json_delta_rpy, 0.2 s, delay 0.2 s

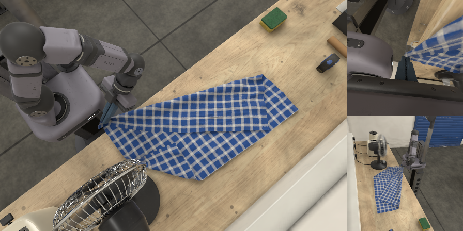R 198 123 22, 5 -67 -74, 100 7 0, 2. Camera 536 183 926, -20 16 -97, 63 78 0

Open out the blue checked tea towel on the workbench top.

{"arm": {"grip": 0.28}}
